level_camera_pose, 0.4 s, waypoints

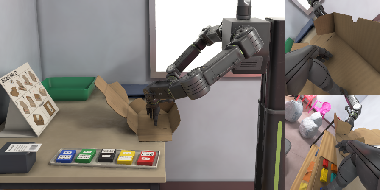R 154 621 2241, -5 97 -24, -23 -25 -94, 81, tips 13 -24 95, 18 102 96, 3 103 97, -10 104 94, -24 100 76. L 52 613 1880, -2 100 3, -3 3 -100, 81, tips 12 9 103, 18 -89 104, 3 -90 105, -11 -90 102, -24 -88 86. Base. Camera 1425, 0 25 97, 100 2 0
R539655810495597476477475406081t500500500i500500500m500500500r500500500l500500500 L513653720498600503497503400081t500500500i500500500m500500500r500500500l500500500 B500500500

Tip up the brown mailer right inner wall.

R539666811495597476477476406081m500500499 L513657720500600501498501400081t504497501i500499501m498501502r499501500
